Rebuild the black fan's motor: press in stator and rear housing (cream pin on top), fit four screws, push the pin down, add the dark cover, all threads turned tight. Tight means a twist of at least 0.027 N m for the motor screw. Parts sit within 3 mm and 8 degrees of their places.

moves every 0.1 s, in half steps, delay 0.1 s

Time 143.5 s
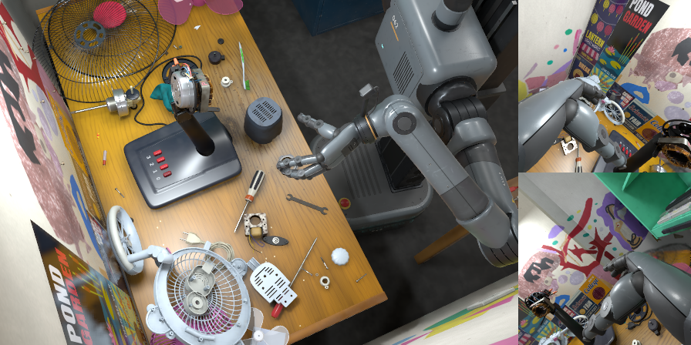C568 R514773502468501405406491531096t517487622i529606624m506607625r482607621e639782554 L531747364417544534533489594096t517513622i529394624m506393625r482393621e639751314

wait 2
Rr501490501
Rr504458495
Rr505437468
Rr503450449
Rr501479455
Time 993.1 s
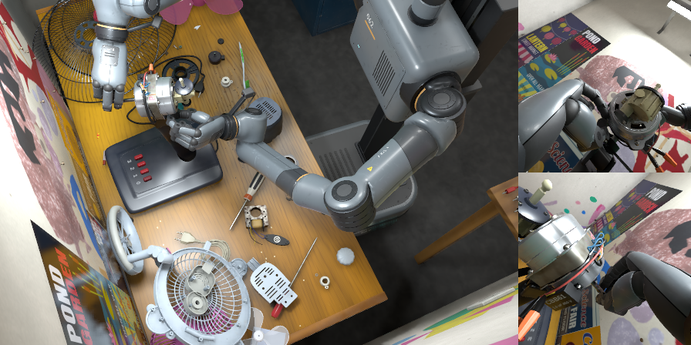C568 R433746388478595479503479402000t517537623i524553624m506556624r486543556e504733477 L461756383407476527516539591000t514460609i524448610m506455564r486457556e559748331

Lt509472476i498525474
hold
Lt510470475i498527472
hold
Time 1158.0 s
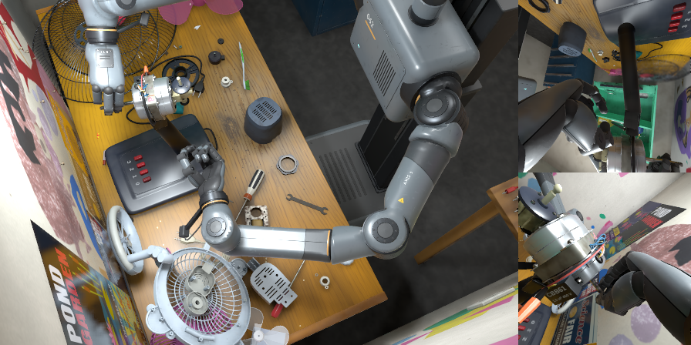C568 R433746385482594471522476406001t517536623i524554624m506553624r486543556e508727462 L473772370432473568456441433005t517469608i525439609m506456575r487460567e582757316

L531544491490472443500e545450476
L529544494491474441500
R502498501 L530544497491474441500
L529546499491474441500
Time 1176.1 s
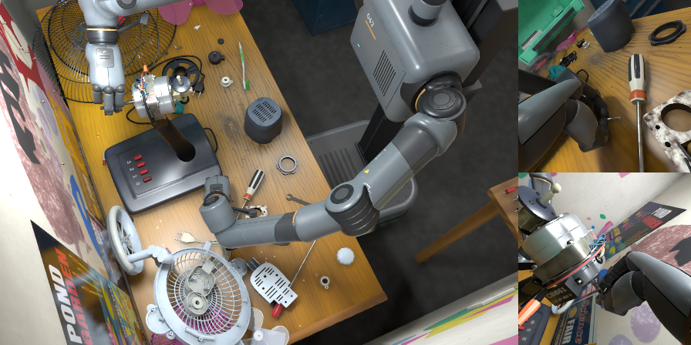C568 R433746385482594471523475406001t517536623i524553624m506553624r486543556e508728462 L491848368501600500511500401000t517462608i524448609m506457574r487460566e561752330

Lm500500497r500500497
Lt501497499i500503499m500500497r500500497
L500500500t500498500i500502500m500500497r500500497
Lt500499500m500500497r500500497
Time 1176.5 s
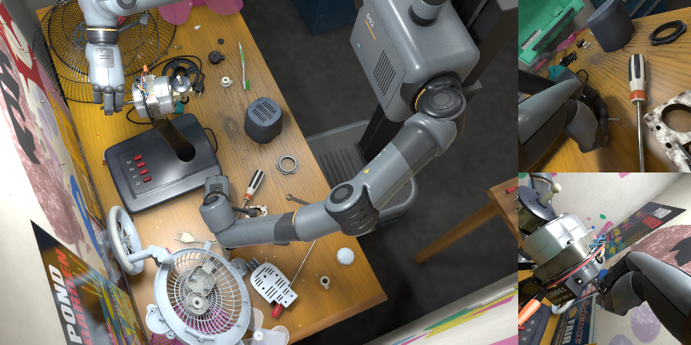C568 R433746385482594471523475406001t517536623i524553624m506553624r486543556e508728462 L491848368501600500511500401000t517462607i524449608m506456571r487460563e560752330

Lr500499498
Lt500498499
L500498500i500502499
Ri500490496 L500494500t501497499m500499499
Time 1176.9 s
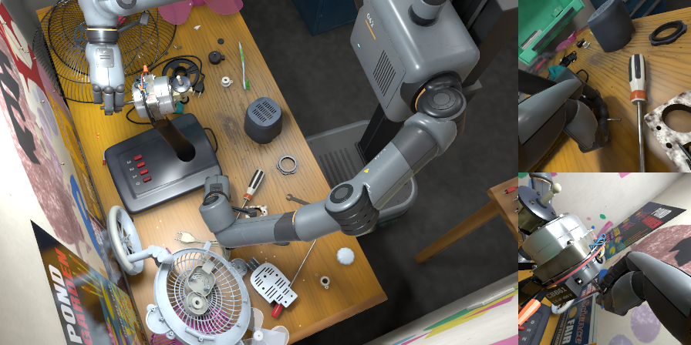C568 R433746385482594471523475406001t517536623i524553624m506553624r486543556e508728462 L491848368501600500511500401000t517462607i524449609m506456569r487459561e560751330

L500488500i500503498m500499498r500500499
L501484498t501498500i500502499
L502480497m500501500
L503476495r500500501
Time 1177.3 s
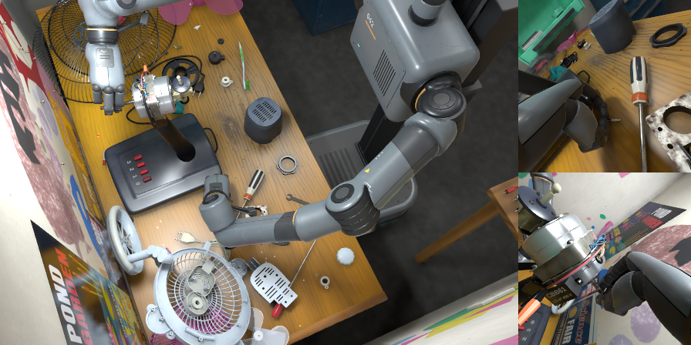C568 R433746385482594471523475406001t517536623i524554624m506553624r486543556e508728462 L491845368501600500511500401000t517462607i524449609m506456567r487459560e561749329

L501468494m500500501
L502462492
L503472495
hold
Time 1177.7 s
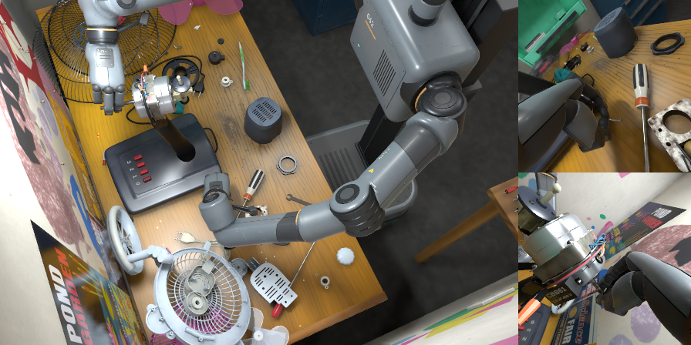C568 R433746385482594471523475406001t517536623i524554624m506553624r486543556e508728462 L491838366501600500511500401000t517461607i524449609m506456568r487459561e563745328

L501498498
hold
hold
L503486495
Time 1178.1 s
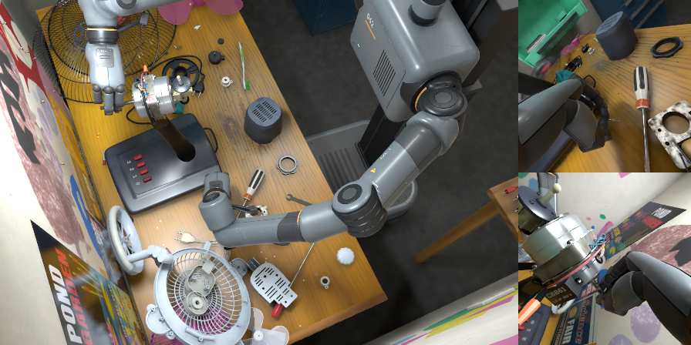C568 R433746385482594471523475406001t517536623i524554624m506553624r486543556e508728462 L491838366501600500511500401000t517461607i524449609m506456568r487459561e563745328

L505468489501502503500
L505456484499508513500
L508454484498516527500
L509456489498524541500
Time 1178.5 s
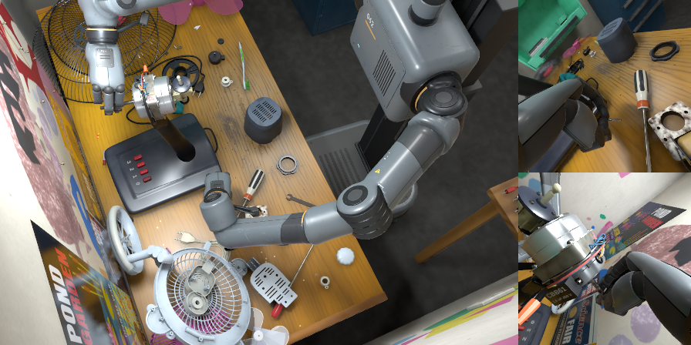C568 R433746385482594471523475406001t517536623i524554624m506553624r486543556e508728462 L492831363494600500507500400000t517461607i524449609m506456568r487459561e568740323

L506458494497530552500
L504458498496530556500
L501456498496530556500
L500450500497530559500t501498499i500503498
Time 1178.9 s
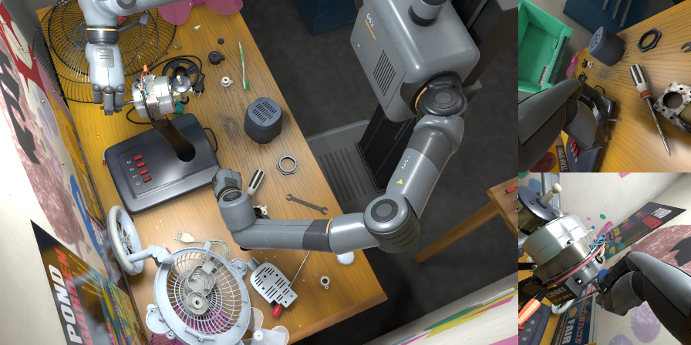C568 R433746385482594471523475406001t517536623i524554624m506553624r486543556e508728462 L491821362458590503486497401000t517461607i524449609m506456568r487459561e582738315

L499446502497530559500t501497499i500504498
L498444503497528559500m500500499r500500499
L494442506497528559500t501496498i500504497r500499498e550514486
L491440506495528558500i500504497m500500498
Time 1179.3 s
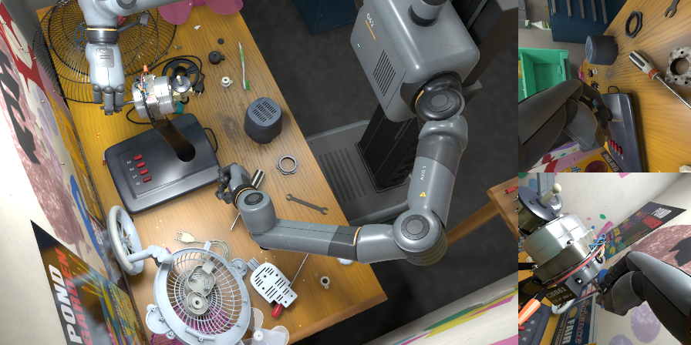C568 R433746385482594471523475406001t517536623i524554624m506553624r486543556e508728462 L490809363425565515469485406000t517462608i524449609m506456568r487459560e594741311

L490438508495528558500
L488440509497528559500
L487440511496528561500
L484440514496528561500r500500499
